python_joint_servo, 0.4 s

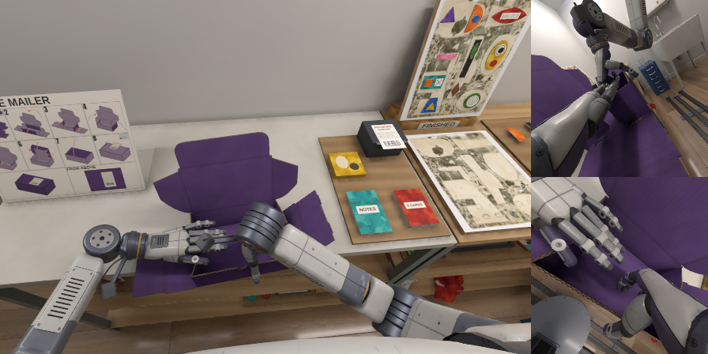R joints 16 11 -53 116 10 -108 52, 340 0 882, -40 -3 -92, 91 9 -40, 70, tips 15 2 125, 23 86 126, 6 87 125, -10 41 66, -21 39 59. L joints -3 31 -11 98 96 -75 -82, 373 140 856, -2 -51 -86, -8 86 -50, 29, tips 54 -105 74, 27 -144 97, 4 -154 102, -17 -142 101, -41 -125 80. Torso joints 797. Base. Head -6 52. Camera 122 -8 1502, 62 -6 -79, -10 -100 0
right.servo_j([0.286, 0.190, -0.927, 2.033, 0.183, -1.882, 0.901])
right.gripper.move(0.070)
right.move_thumb(0.015, 0.002, 0.125)
right.move_index(0.023, 0.086, 0.126)
right.move_middle(0.006, 0.087, 0.125)
right.move_ring(-0.010, 0.041, 0.066)
right.move_little(-0.021, 0.039, 0.059)
left.servo_j([-0.057, 0.533, -0.198, 1.702, 1.678, -1.305, -1.436])
left.gripper.move(0.029)
left.move_thumb(0.054, -0.105, 0.074)
left.move_index(0.027, -0.144, 0.097)
left.move_middle(0.004, -0.154, 0.102)
left.move_ring(-0.017, -0.142, 0.101)
left.move_little(-0.041, -0.125, 0.080)
torso.move(0.797)
base.move(0.000, 0.000, 0.000)
head.move(-0.099, 0.906)

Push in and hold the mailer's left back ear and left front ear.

right.servo_j([0.345, 0.214, -0.972, 2.058, 0.264, -1.933, 0.972])
right.gripper.move(0.092)
right.move_thumb(0.015, -0.003, 0.125)
right.move_index(0.025, 0.106, 0.123)
right.move_middle(0.006, 0.104, 0.125)
right.move_ring(-0.010, 0.041, 0.065)
left.servo_j([-0.056, 0.529, -0.202, 1.693, 1.673, -1.303, -1.440])
left.gripper.move(0.031)
left.move_thumb(0.055, -0.102, 0.077)
left.move_middle(0.004, -0.153, 0.102)
left.move_ring(-0.017, -0.145, 0.097)
left.move_little(-0.040, -0.124, 0.083)
